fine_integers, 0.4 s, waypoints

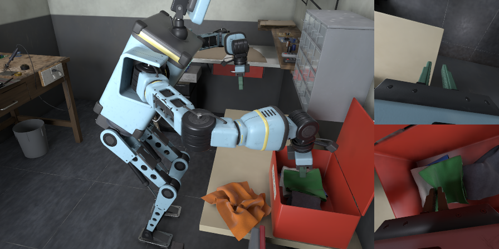R 650 -345 78, 22 18 -96, 1 -98 -18, 7. L 406 247 144, 13 0 -99, 0 100 0, 26. Base. Camera 430 -1146 672, -19 85 -49, 97 22 0
65006,-34499,7819,-29379,117,-3292,722,40647,24721,14416,44,30076,-30,2578,0,0,0

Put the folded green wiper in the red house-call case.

64948,-33539,6276,-29217,119,-3235,0,40654,24706,14418,44,30078,-31,2578,-19,-5,0
